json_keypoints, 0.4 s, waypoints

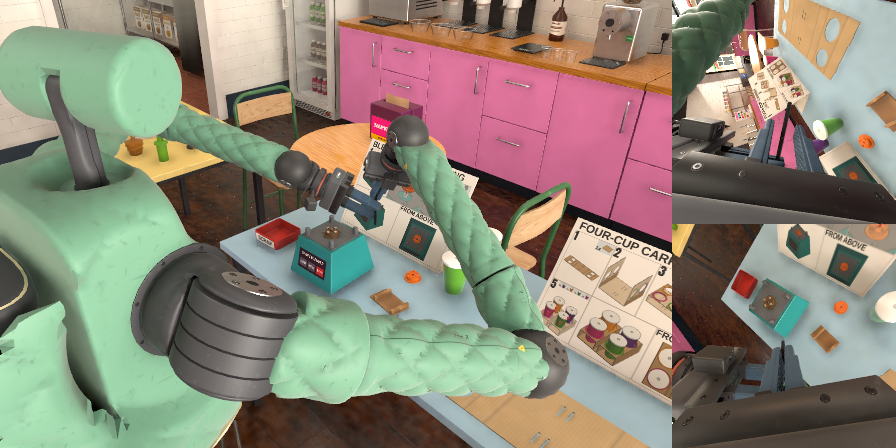R 720 17 345, 15 48 -87, 67 -70 -26, 4. L 682 -2 324, 39 -83 -40, 16 49 -86, 28. Base. Camera -211 -656 946, 65 56 -51, 65 -76 -1
{"right": {"points": [701.8, -40.0, 449.0, 712.1, 25.7, 348.3, 728.4, 8.7, 341.9]}, "left": {"points": [635.2, 97.7, 372.1, 685.7, 9.5, 303.9, 677.9, -13.7, 344.8]}, "base": [0.0, 0.0, 0.000]}

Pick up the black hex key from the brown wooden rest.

{"right": {"points": [705.0, -25.3, 445.0, 716.8, 37.8, 343.1, 729.2, 23.1, 337.4]}, "left": {"points": [618.4, 145.4, 389.4, 667.6, 59.5, 318.2, 662.2, 36.8, 355.2]}}
